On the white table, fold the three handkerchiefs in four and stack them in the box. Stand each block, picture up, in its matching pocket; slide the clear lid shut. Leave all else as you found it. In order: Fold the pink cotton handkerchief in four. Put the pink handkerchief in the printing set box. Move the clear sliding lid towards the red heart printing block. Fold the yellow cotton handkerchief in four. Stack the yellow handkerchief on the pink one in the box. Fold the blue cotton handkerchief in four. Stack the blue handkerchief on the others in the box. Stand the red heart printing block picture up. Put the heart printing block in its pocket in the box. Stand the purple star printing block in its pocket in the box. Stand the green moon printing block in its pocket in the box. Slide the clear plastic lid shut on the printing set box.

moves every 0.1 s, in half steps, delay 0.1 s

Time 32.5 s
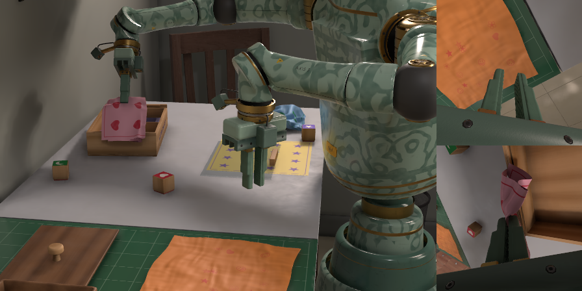C520 R439631699499584446503554584002e506576754 L516628553500600500582501557016e578571514

R502554570
R502556561496500500500
R501560552
R502562545e499518494
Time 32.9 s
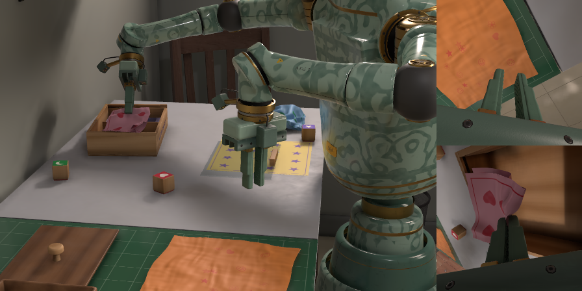C520 R440643713499582442503558581002e510582758 L516628553499600500582501557016e578571514

R501556531
R501546522
R501542513
R499534507
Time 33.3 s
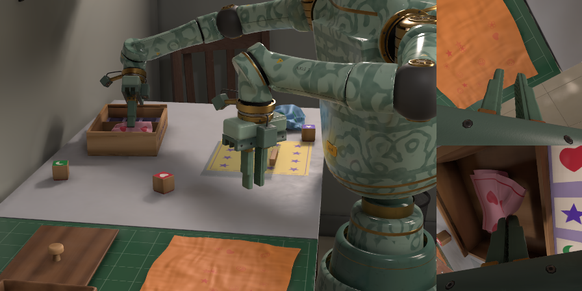C520 R440654720499582442503558582002e509586756 L516628553500600500582500557016e578571514

R501520502
hold
hold
hold
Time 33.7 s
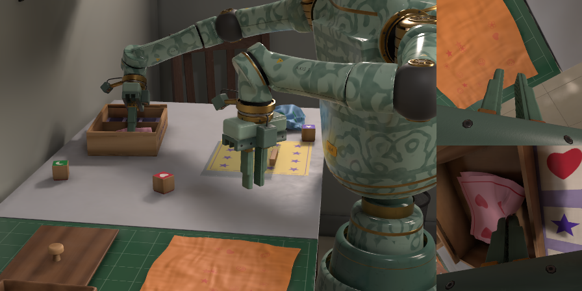C520 R440658720498582442503558582002e509588755 L516628553500600500582501557016e578571514

hold
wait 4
R502494499500500500514 L494502522500504500534
R501486502503500501500 L483504548500510500500
R501476511509500500500 L474506576500514500500
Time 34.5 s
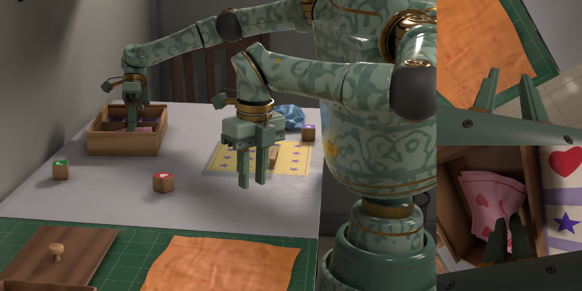C520 R440657720498582443503557582016e509588755 L514629558500600500584500554050e573572515

R501464518516500500500 L467506594500518500500
R503444517530500500500 L466508604500520500500
R505426513538498499500 L464508607500520500500
R514412501542484502500 L464508607502520499500
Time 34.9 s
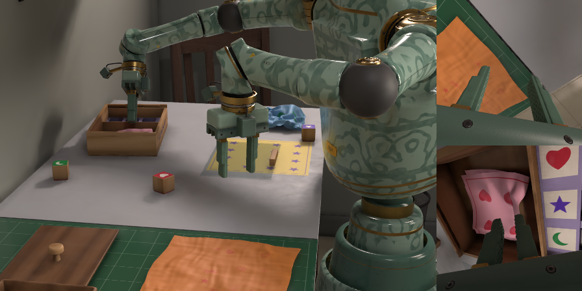C520 R440646723499592460502540592016e510579759 L507631579500600499591500542050e555573525

R530410488541464507500 L464508607502522499500
R551430469531442510500 L465508602501520502500
R569454455519424510500 L469506593501518502500
R577474448514414508500 L475504571501514502500
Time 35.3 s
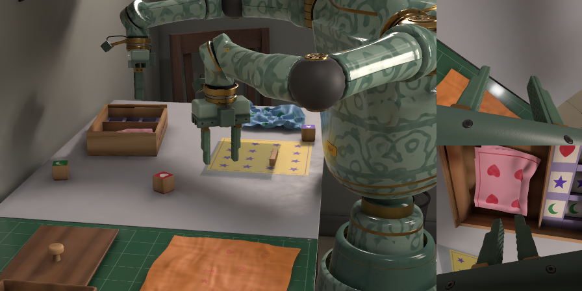C520 R448632719502598480472519594016e511573761 L500632598500600499595500530050e541574536

R577486448512412509500 L482502546501508502500
R579492445512412509500 L491502521
R582494441511412508500 L498500505
R580496442511414508500
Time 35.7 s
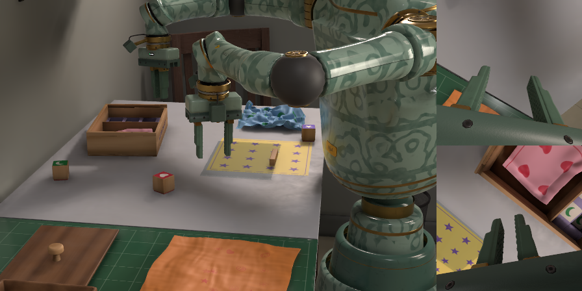C520 R466629706503600493416506554016e513572763 L497633607500600499597500525050e534574545

R573498446511422508500
R557498459507440505500
R539498471505460502500
R520500487502480499500
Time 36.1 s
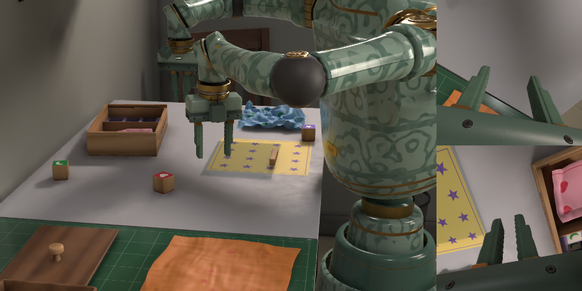C520 R477628697500600500401500512016e512572761 L497633607500600500597500525050e534574545

R509500495500492500500
hold
L501498502500502500500
hold
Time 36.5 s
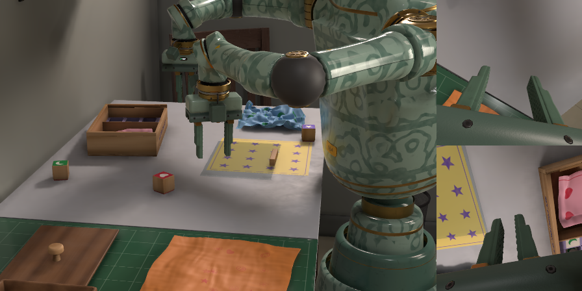C520 R478628697500600500400500509016e512572761 L497633607500600500597500524050e534574545

hold
L502500499
R500498500
B497499496
B488496485
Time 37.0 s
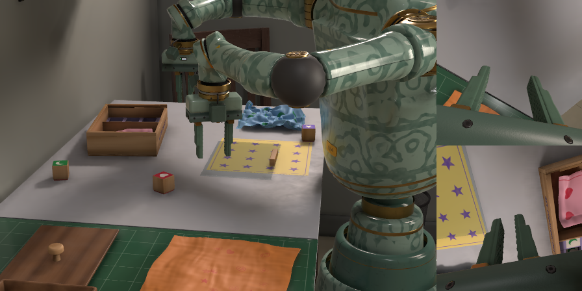C520 R479628697500600500400500509016e512572762 L497633607500600500597500524050e534575545

B476493469
B463490453
B453487441
B447486433
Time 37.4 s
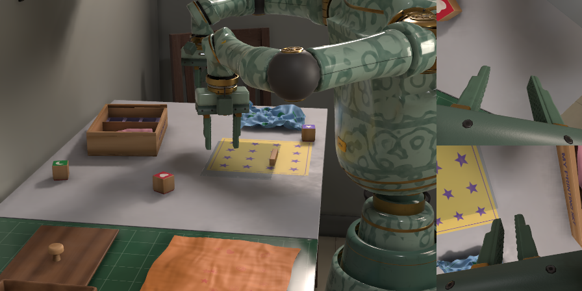C520 R494628715500600500402500519016e529572773 L503633624500600500599500514050e534575555

B444486430
B444486430
B449486435
B456488444
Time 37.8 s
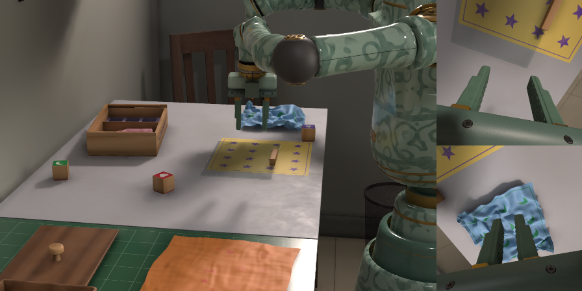C520 R531628748500600500408500539016e576572797 L521633657500600500600500493050e537575582

B467491458
B479494473
hold
hold
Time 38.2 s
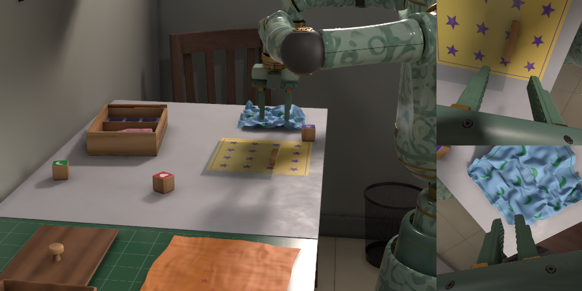C520 R553628762499600500413499549016e610572807 L534633672499600500598501482050e542575600

hold
hold
hold
hold
